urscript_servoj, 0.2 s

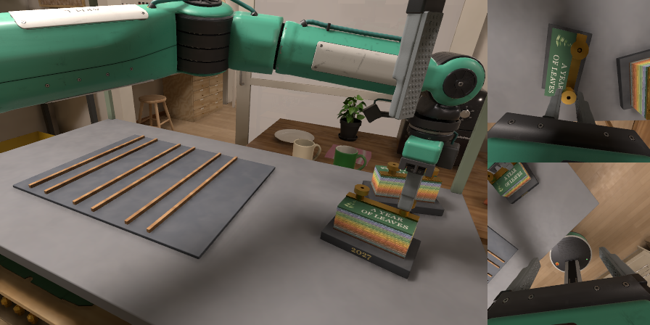R joints 118 27 -90 102 -63 97 -103, 498 -61 334, 0 0 -100, 0 -100 0, 110. L joints 97 13 -105 56 104 -83 153, 758 97 113, 0 0 -100, 92 38 0, 25. Torso joints 619. Base. Camera 269 -131 387, 48 76 -43, 86 -51 4
servoj([2.0681, 0.4700, -1.5772, 1.7864, -1.0914, 1.6857, -1.7985]) # right
rq_move(0) # right
servoj([1.7014, 0.2305, -1.8379, 0.9729, 1.8083, -1.4449, 2.6745]) # left
rq_move(196) # left
set_torso([0.619])
set_base([0.000, 0.000, 0.0000])

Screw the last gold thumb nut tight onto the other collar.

servoj([1.6943, 0.2312, -1.8384, 0.9737, 1.8036, -1.4389, 2.6754]) # left
rq_move(220) # left
set_base([0.000, 0.000, -0.0002])
